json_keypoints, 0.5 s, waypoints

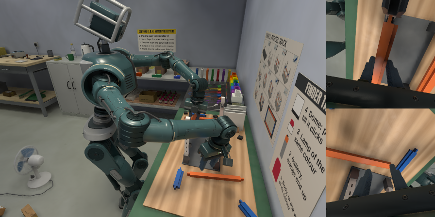R 445 -409 111, -15 19 -97, -94 -33 8, 41. L 449 -130 147, -9 4 -99, 92 -39 -10, 26. Base. Camera 242 -948 645, 6 89 -45, 100 -8 -3
{"right": {"points": [463.0, -431.6, 227.2, 473.4, -398.9, 108.3, 416.3, -419.2, 113.2]}, "left": {"points": [460.2, -134.7, 266.0, 470.3, -138.9, 144.3, 428.0, -120.8, 148.9]}, "base": [0.0, 0.0, 0.000]}

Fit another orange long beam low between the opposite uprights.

{"right": {"points": [462.9, -431.7, 227.3, 473.4, -398.9, 108.3, 416.2, -419.3, 113.3]}, "left": {"points": [462.4, -136.7, 252.2, 460.8, -136.0, 131.8, 441.6, -128.3, 133.9]}, "base": [0.0, 0.2, 0.000]}
